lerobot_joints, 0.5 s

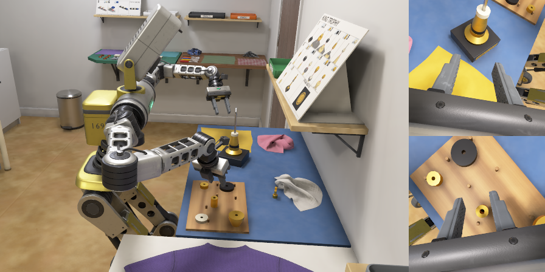R joints 110 84 -113 134 -85 57 -12, 355 -224 102, 26 43 -87, 86 -51 0, 36. L joints 81 88 -78 111 -48 63 -59, 400 274 174, 23 -73 -64, -96 -29 0, 47. Torso joints 320. Base. Camera 284 -1310 751, 2 91 -41, 100 -1 2
{"right_j1.pos": 110.0, "right_j2.pos": 84.3, "right_j3.pos": -113.2, "right_j4.pos": 133.6, "right_j5.pos": -84.8, "right_j6.pos": 56.8, "right_j7.pos": -12.3, "right_grip.pos": 33, "left_j1.pos": 80.7, "left_j2.pos": 88.0, "left_j3.pos": -77.6, "left_j4.pos": 110.8, "left_j5.pos": -47.9, "left_j6.pos": 62.9, "left_j7.pos": -59.5, "left_grip.pos": 43, "t1.pos": 319.6, "forward.pos": 0.0, "left.pos": 0.0, "turn_left.pos": 0.0}

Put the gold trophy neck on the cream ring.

{"right_j1.pos": 108.3, "right_j2.pos": 86.3, "right_j3.pos": -114.0, "right_j4.pos": 131.8, "right_j5.pos": -82.2, "right_j6.pos": 56.6, "right_j7.pos": -22.0, "right_grip.pos": 33, "left_j1.pos": 80.7, "left_j2.pos": 88.0, "left_j3.pos": -77.6, "left_j4.pos": 110.8, "left_j5.pos": -47.9, "left_j6.pos": 62.9, "left_j7.pos": -59.5, "left_grip.pos": 43, "t1.pos": 319.6, "forward.pos": 0.0, "left.pos": 0.0, "turn_left.pos": 0.0}
